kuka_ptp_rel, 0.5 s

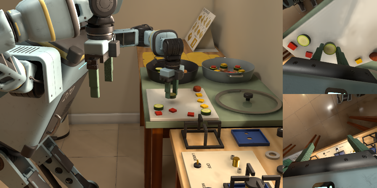R joints 28 118 33 116 -50 102 -140, 339 -366 311, 0 0 -100, 0 100 0, 110. L joints 112 56 -82 118 88 -94 31, 451 257 53, 0 0 -100, 51 86 0, 40. Torso joints 383. Base. Camera 606 -1213 629, -18 91 -36, 98 19 0

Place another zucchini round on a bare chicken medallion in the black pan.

R: PTP_REL {A1 0.03, A2 -0.02, A3 0.00, A4 -0.07, A5 -0.01, A6 0.06, A7 -0.05}
L: PTP_REL {A1 4.46, A2 12.71, A3 1.73, A4 -1.87, A5 4.60, A6 -3.52, A7 -14.14}
L: GRIP(39.1)
